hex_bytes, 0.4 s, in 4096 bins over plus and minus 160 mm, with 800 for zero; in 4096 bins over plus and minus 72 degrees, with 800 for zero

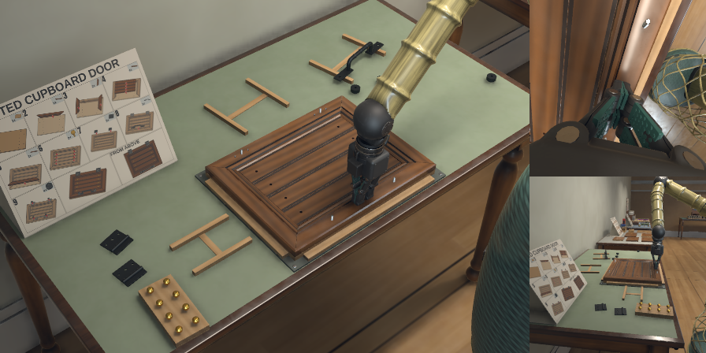R 240 1311 1266, 0 100 0, 62 0 -78, 0. Base. Camera 1361, 1 70 71, 100 -1 0

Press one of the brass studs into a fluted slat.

7FC807772800800800FF4800800800
